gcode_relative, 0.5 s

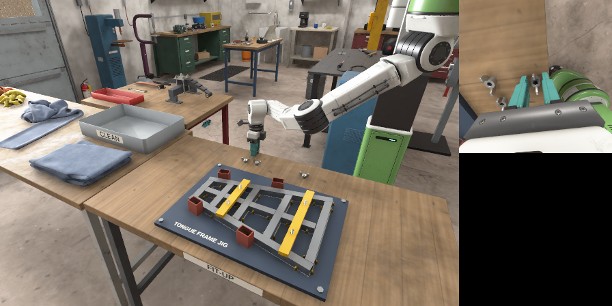R 320 -541 14, 0 0 -100, -100 -6 0, 29. Base. Camera 1355 -92 658, -75 -43 -50, -49 87 -1

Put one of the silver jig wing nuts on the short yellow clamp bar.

G91 G1 X0.1 Y-0.1 Z5.6 A0.0 B0.0 C0.0 S0.9
